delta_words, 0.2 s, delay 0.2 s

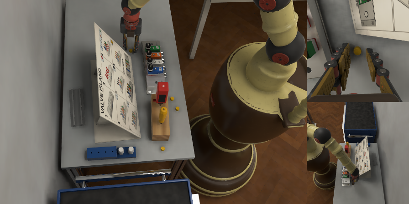R -22 1242 940, 0 100 0, -100 0 2, 31. Base. Camera 1280, 6 89 46, 100 -7 0

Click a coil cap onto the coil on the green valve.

R down 16 near 1 tipaway 0 B500500500
